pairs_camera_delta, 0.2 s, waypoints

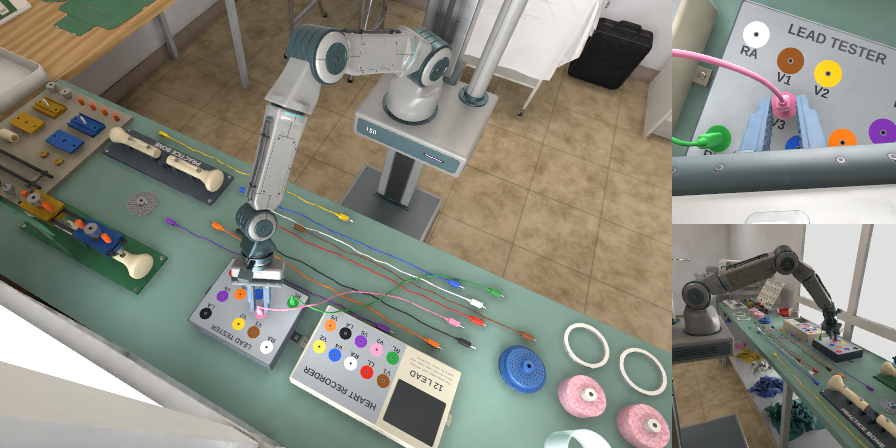R -180 193 901, -6 89 45, -100 -6 -1, 22. Base. Camera 958, 5 -51 -86

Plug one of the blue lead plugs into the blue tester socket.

position x=+1 y=-3 z=-2 rotation rx=+0.1 ry=+0.1 rz=-0.1 | base forward=+0 left=+0 turn_left=+0.0
